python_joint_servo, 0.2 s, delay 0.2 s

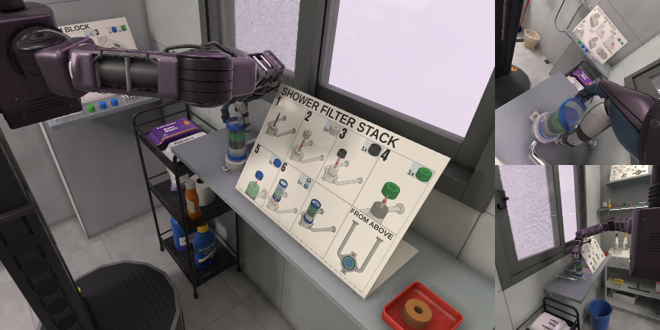R joints 95 59 -109 91 130 -63 -79, 459 -212 138, 0 1 -100, -12 99 1, 66, tips 13 0 105, 20 79 105, 5 79 105, -8 34 56, -17 33 50. Torso joints 726. Base. Camera -23 -885 587, 50 65 -58, 79 -61 -1
arm.servo_j([1.650, 1.034, -1.894, 1.596, 2.266, -1.104, -1.385])
arm.gripper.move(0.066)
arm.move_thumb(0.013, 0.000, 0.105)
arm.move_index(0.020, 0.079, 0.105)
arm.move_middle(0.005, 0.079, 0.105)
arm.move_ring(-0.008, 0.034, 0.056)
arm.move_little(-0.017, 0.033, 0.050)
torso.move(0.726)
base.move(0.000, 0.000, 0.000)

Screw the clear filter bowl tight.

arm.servo_j([1.642, 1.019, -1.885, 1.574, 2.276, -1.141, -1.432])
arm.gripper.move(0.067)
arm.move_little(-0.018, 0.033, 0.050)
